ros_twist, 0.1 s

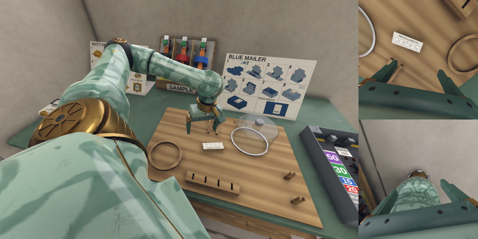R 167 -253 440, -1 0 -100, -63 -78 0, 110. L 391 343 947, -1 0 -100, -93 37 1, 103. Base. Head 58 44. Camera 112 70 1369, 38 61 -69, 85 -52 0

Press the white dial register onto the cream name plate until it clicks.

right_twist: {linear: {x: 0.000, y: 0.000, z: 0.000}, angular: {x: 0.00, y: 0.00, z: 0.00}}
right_gripper: {position: 0.110}
left_twist: {linear: {x: 0.056, y: -0.176, z: -0.077}, angular: {x: 0.00, y: 0.00, z: -0.33}}
left_gripper: {position: 0.103}
cmd_vel: {linear: {x: 0.000, y: 0.000}, angular: {z: 0.00}}
head: {pan: 0.00, tilt: 0.00}
